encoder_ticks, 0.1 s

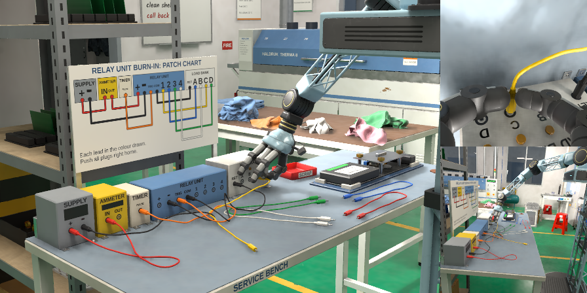R joints 45 93 39 68 -33 31 -112, 802 -190 49, 18 37 -91, -15 93 35, 4, tips 0 -16 158, 30 94 176, 0 12 161, -30 94 176. Torso joints 852. Base. Camera -629 1091 571, 78 -59 -21, -61 -79 -1
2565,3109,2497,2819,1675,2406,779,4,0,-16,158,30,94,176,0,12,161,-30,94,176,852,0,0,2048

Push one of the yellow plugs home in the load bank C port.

2577,3120,2513,2813,1670,2414,744,6,0,-17,158,30,94,176,0,13,161,-30,94,176,852,0,0,2048
